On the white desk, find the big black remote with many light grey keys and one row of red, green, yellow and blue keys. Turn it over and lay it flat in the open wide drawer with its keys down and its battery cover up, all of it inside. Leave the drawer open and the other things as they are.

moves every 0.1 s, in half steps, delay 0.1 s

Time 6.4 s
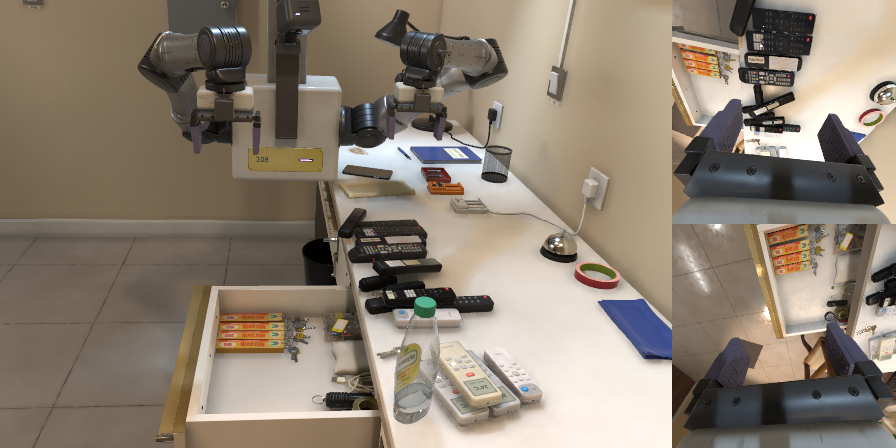C524 R453585514500600500600500508094e411558581 L546589565500600500600500508094e594558629

hold
B500500506
B500500521
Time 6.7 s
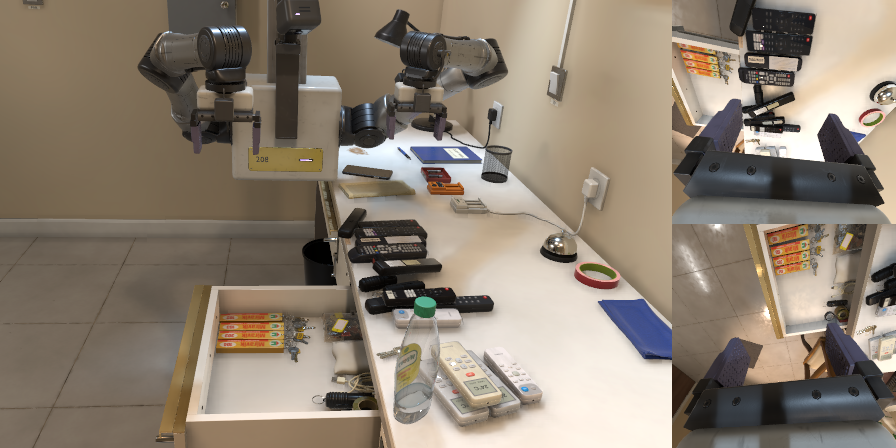C524 R454585514500600500600500509094e411558581 L547589565500600500600500509094e595558629

B500500538
B500500552
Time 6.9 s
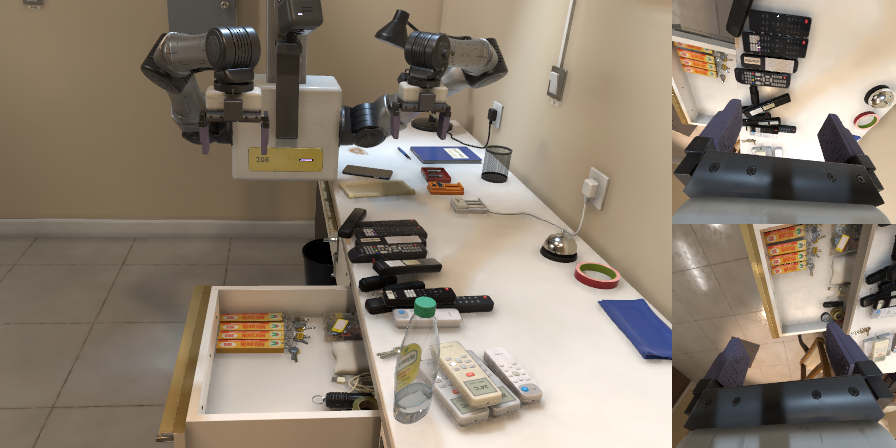C524 R459585513500600500599500512094e413558580 L550589568500600500599500512094e596558632

B500500557
B500500553
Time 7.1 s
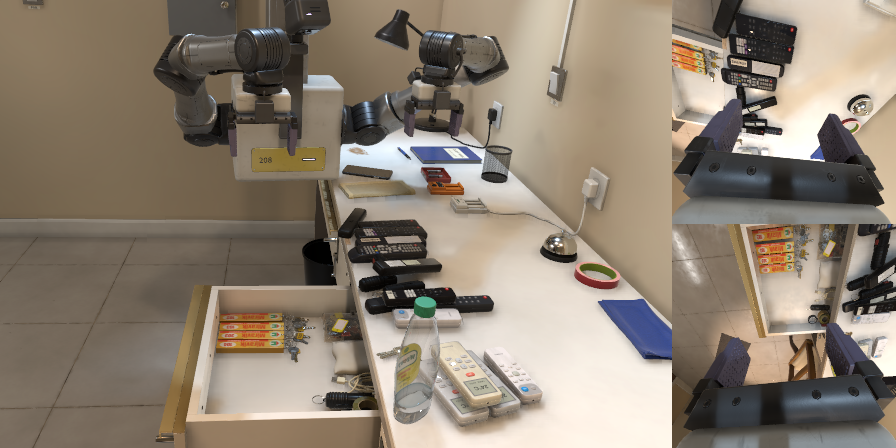C524 R477585513500600500597500523094e425559574 L562589577500600500597500523094e600558648

B500500541
B500500524
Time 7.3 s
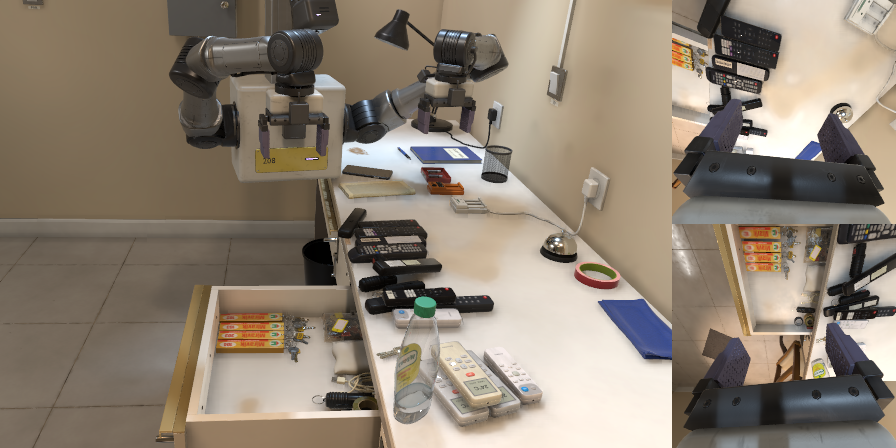C524 R488585514500600500596500529094e432559571 L568589584500600500596500529094e601558657

hold
hold
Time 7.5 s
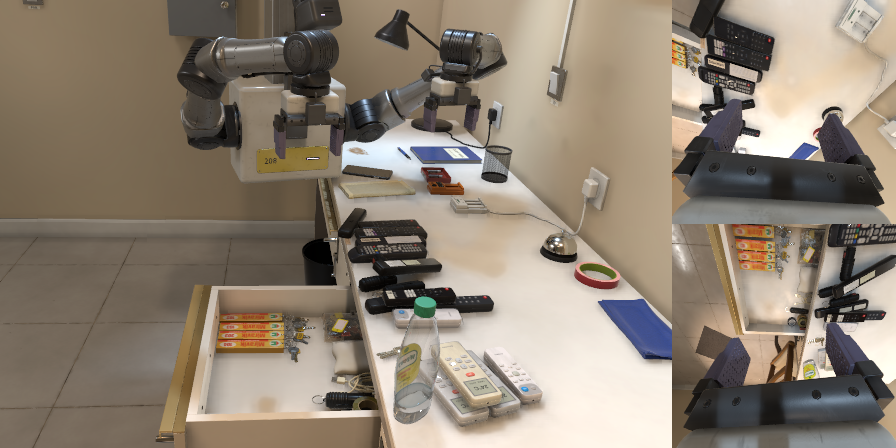C524 R490585515500600500595500531094e434558570 L569589585500600500595500531094e602558659

hold
hold
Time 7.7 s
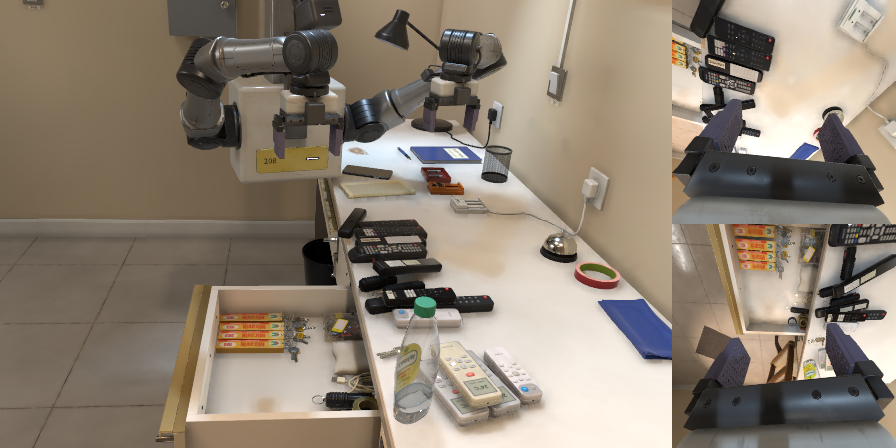C524 R489585514500600500595500531094e433558571 L569589585500600500595500531094e601558658

hold
R497502505503502498476 L494506495500494500466
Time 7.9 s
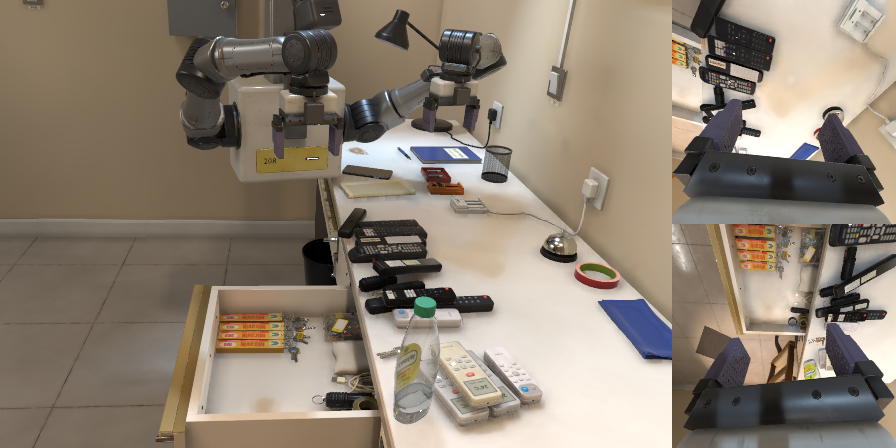C524 R489585514500600500595500531094e433558571 L569589585500600500595500531094e601558658

R492506509509506495500 L484514490500488500500
R482508516515512491500 L472526481500480500500
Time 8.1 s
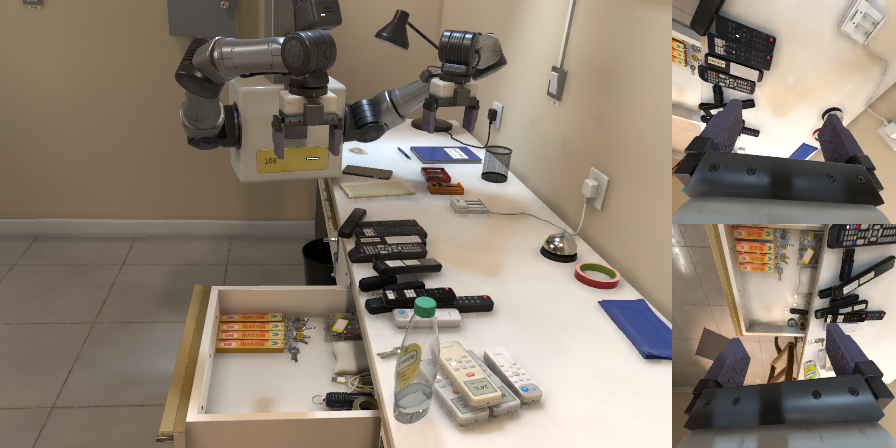C524 R489585515502600503596497529094e432559570 L567590584500600500594500535094e601558657

R478514524521516488500 L462536474500472500500
R475516527526518485500 L454544467500468500500
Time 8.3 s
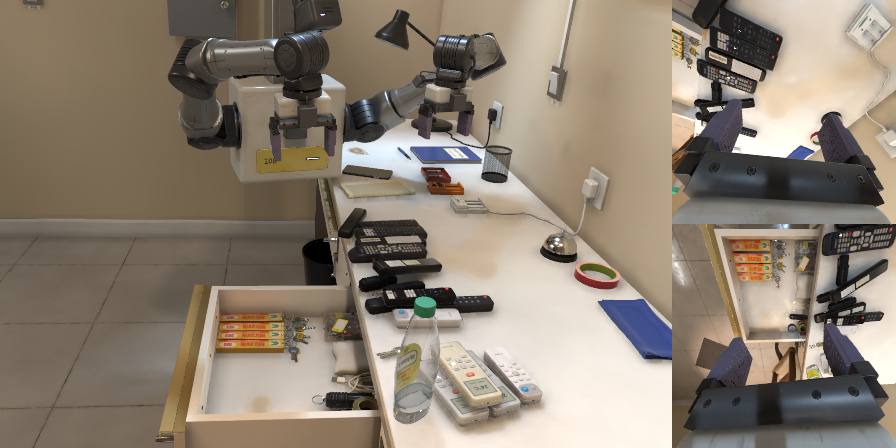C524 R486587518507599510597491522080e426559569 L563594581500600500590500545085e599557654

R475516530528518483500 L453546466500466500500
R472514529528518483500 L453546466500464500500e471488459
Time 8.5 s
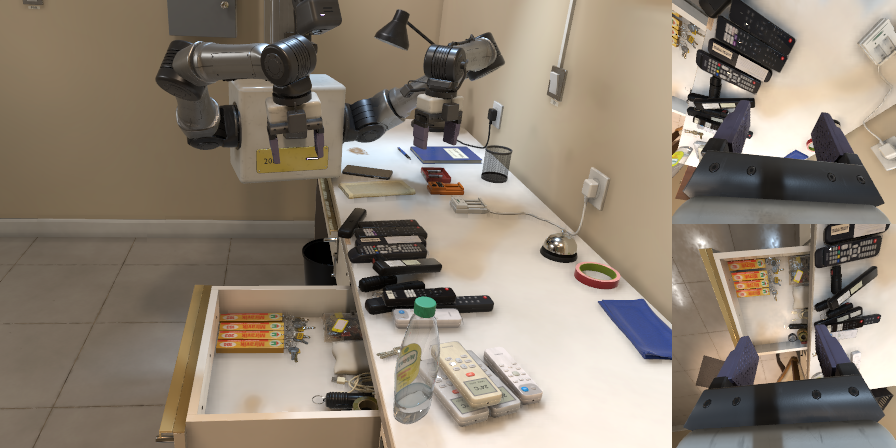C524 R484588520512598518598485516070e423560568 L560598578500600500585500553072e598557651

R475514530528518483500 L451546467498464501500e468488459
R475516530528520483500 L450546465498464501500e467492457
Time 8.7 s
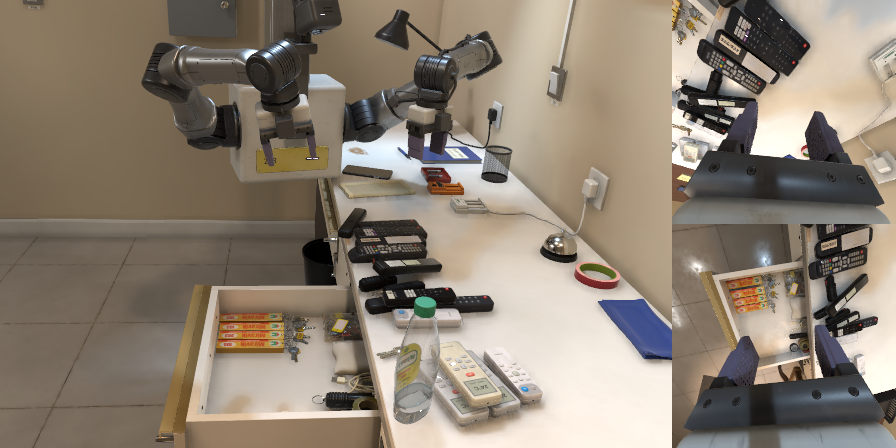C524 R481590524521593529597476505070e413562567 L553604573500600500574500567060e593555644

R475516530528520483500 L453546466500464500500
R474514528528520483500 L453546466500464500500
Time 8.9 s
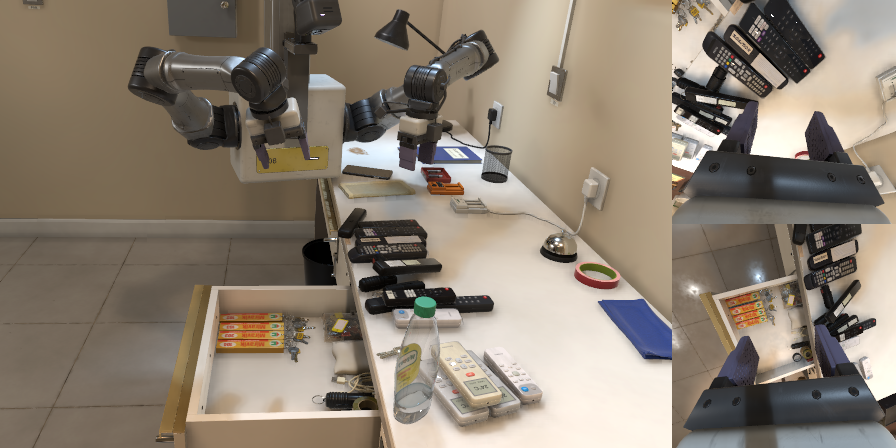C524 R479592527527590534596472498070e409563566 L549608570500600500567500574060e591555642

R474514528528518483500e434520500 L452546464500464500500
R474514528528518483500e437520504 L453546466500464500500
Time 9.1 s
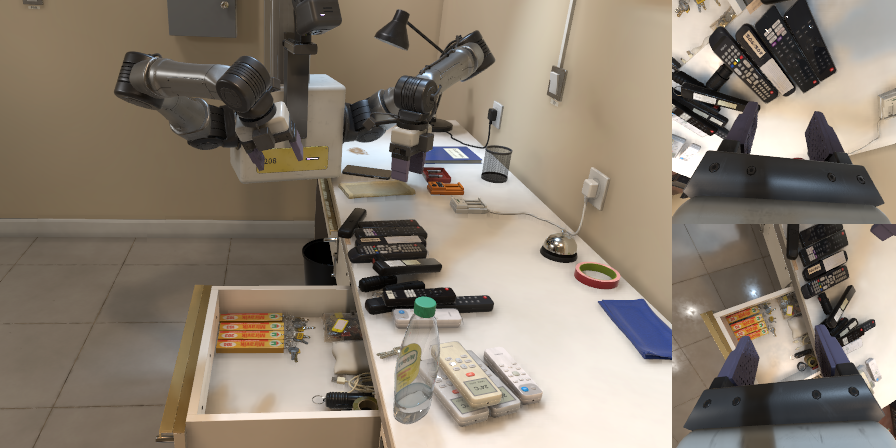C524 R475594531538582542593465485070e398566566 L542615566500600501553499585060e585555634

R474514528528520483500 L453546466498464501500e465512451
R474514528528520483500 L451546467498464501500e471524449
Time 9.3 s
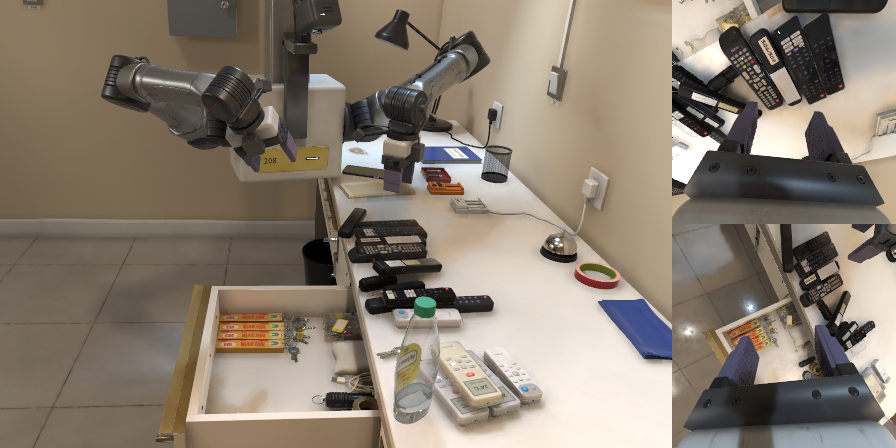C524 R472595534546575548589462474070e391569567 L537620562500600500541500591060e581556628

R474512528528518483500 L451544467500464500500e466522450
R474512525528518483500 L453546466500464500500
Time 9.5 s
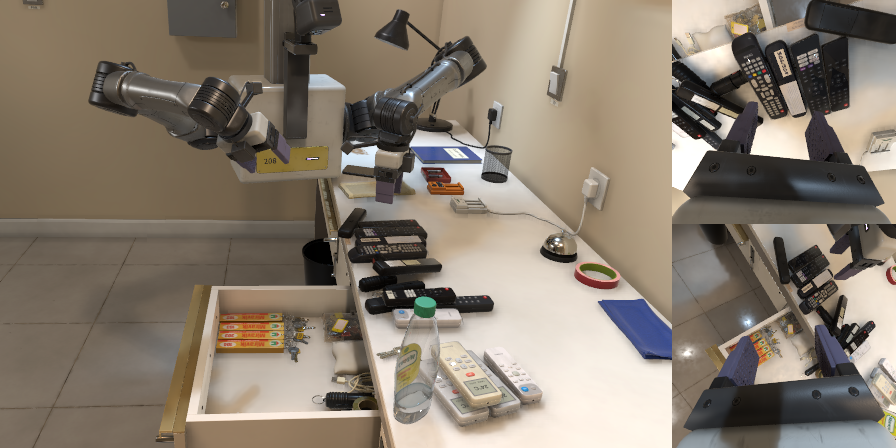C524 R469597537554567551584460464070e384572567 L532625558500600501528500596060e577558623

R474512525528520483500 L453546466499464498500
R474512525528520483500 L451546467499464498500
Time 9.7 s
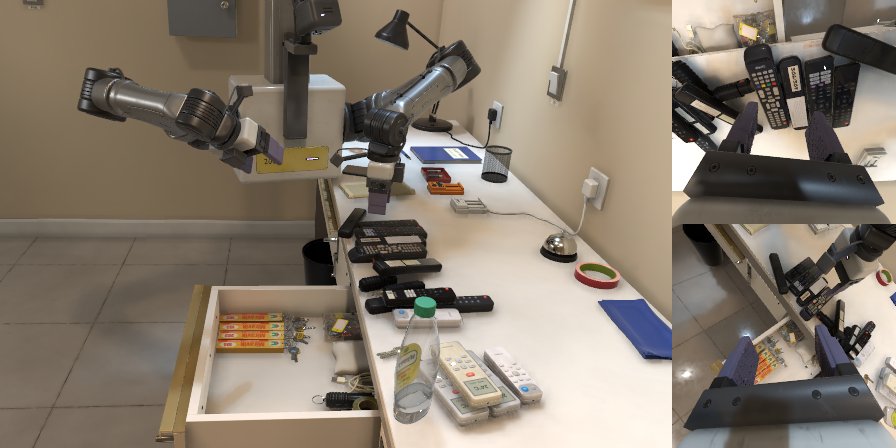C524 R467598539560560553580459456070e380574568 L528629555500600500518500598060e575559620

R474512525528518483500 L451544467498464501500
R476510524526518485500 L454544467498464501500
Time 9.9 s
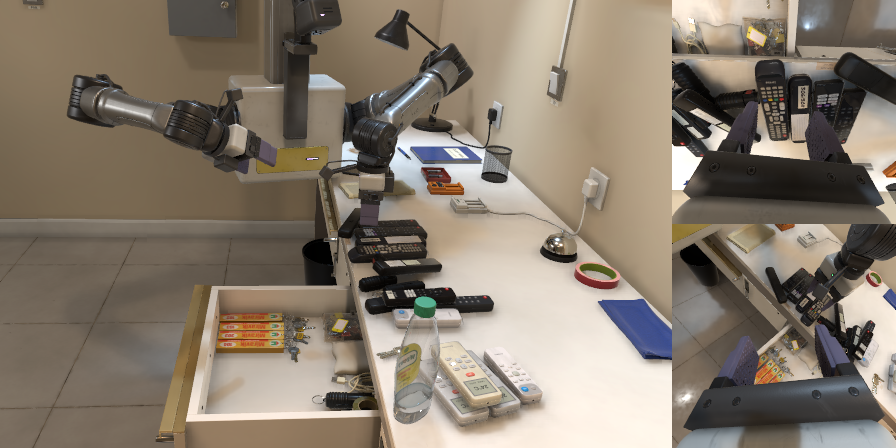C524 R464599543569548554572460444070e370580571 L521635551500600500501500600060e567562613

R477510523525516486500 L461540470500468500500e450514465
R482508516519512488500 L470530478500478500500
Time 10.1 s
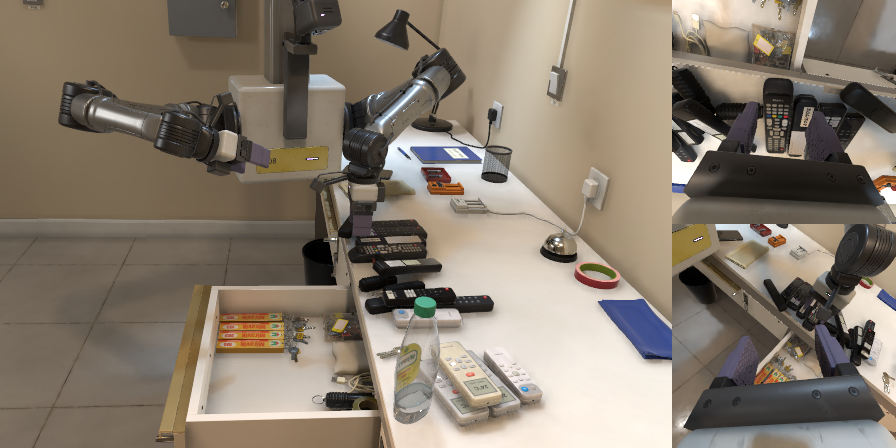C524 R461600545575539554566462436070e364584573 L517640547500600500488500599060e561564609

R489506509512508493500 L479518486500486500500
L492508493
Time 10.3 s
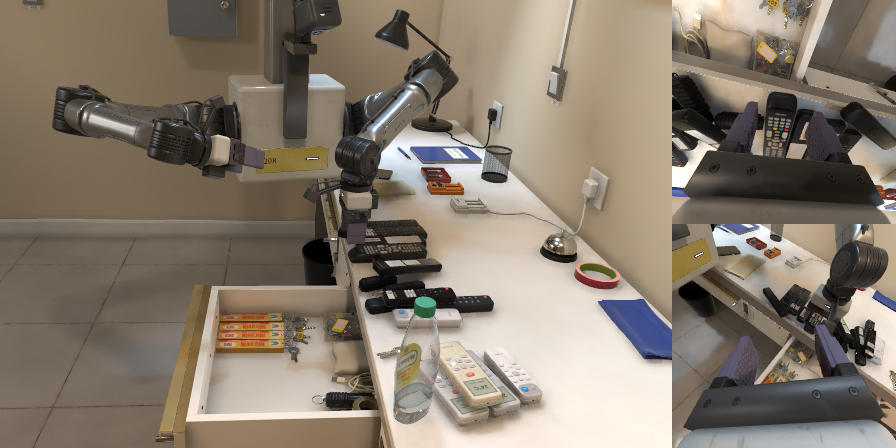C524 R460601546578534553563463431070e362586574 L514642546500600501482500598060e559565607

hold
R500500500
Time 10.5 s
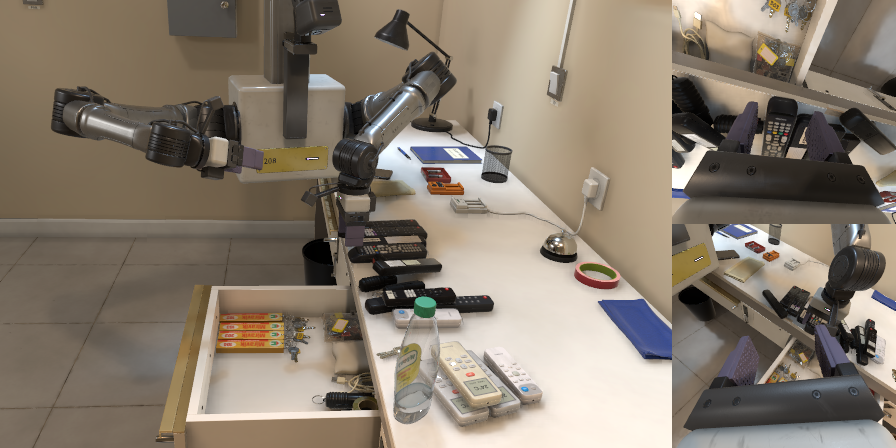C524 R460601546578533553563464431070e361586574 L514642545500600501481500598060e558565607

L500500500
hold
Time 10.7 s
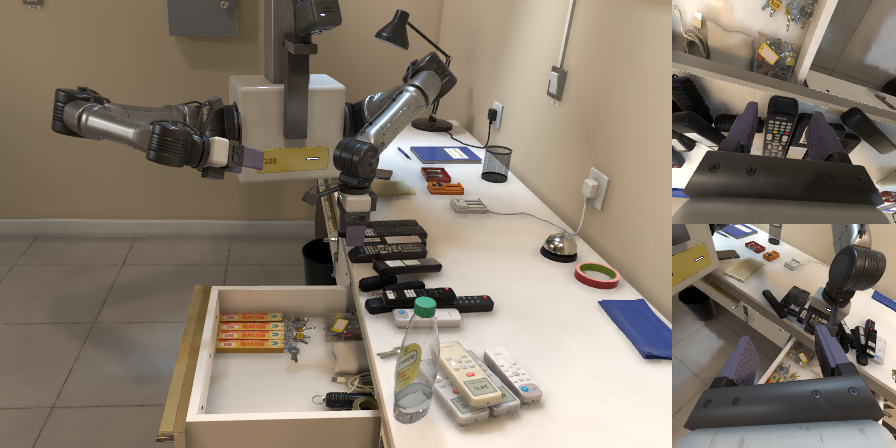C524 R460601546578534553563463431070e361586575 L514642545500600500482500598060e558565607

hold
L503516500
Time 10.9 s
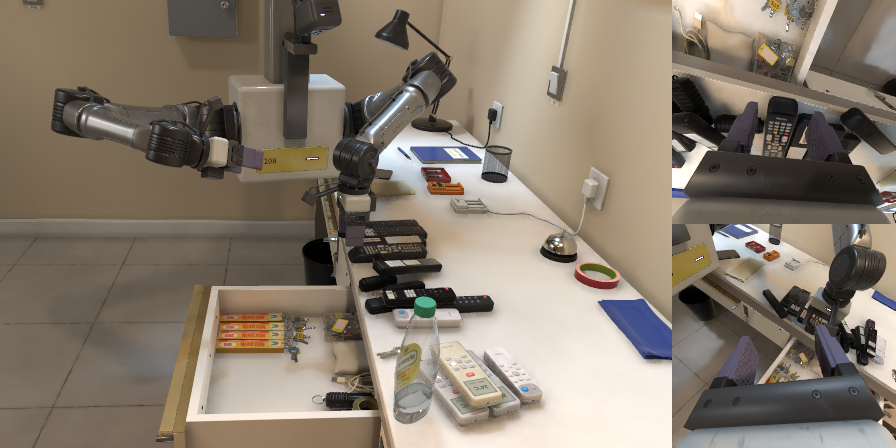C524 R460601546578534553563463431070e361586575 L514642545500600500482500598060e558565607

L503534500
L502550503
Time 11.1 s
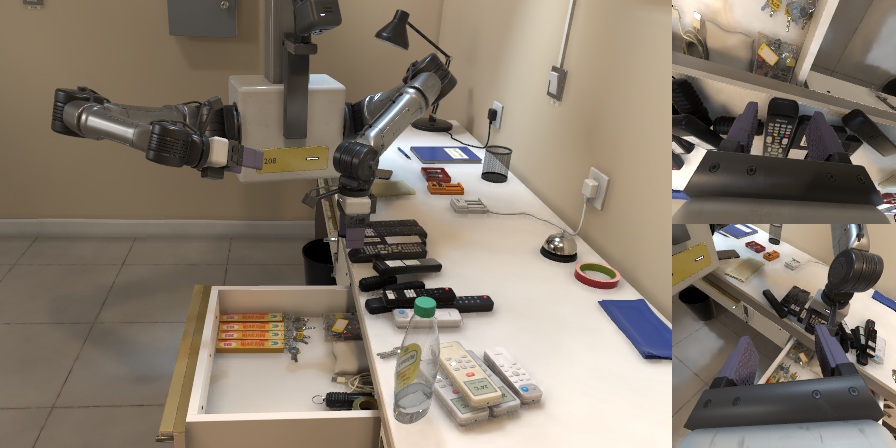C524 R460601546578534553563463431070e361586575 L515646545500600500482500598060e559567606

L502554503
L501542502
